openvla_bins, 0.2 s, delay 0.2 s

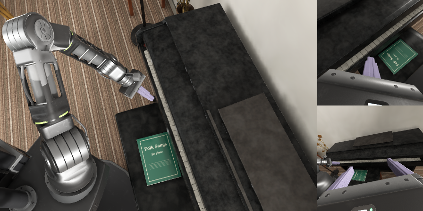R -130 431 539, 69 -28 66, 58 77 -27, 110. L -37 -35 1114, 59 46 66, -52 85 -12, 0. Camera 1762, -3 -41 -91

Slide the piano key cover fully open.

128 128 128 128 128 128 255 133 127 128 128 128 128 1
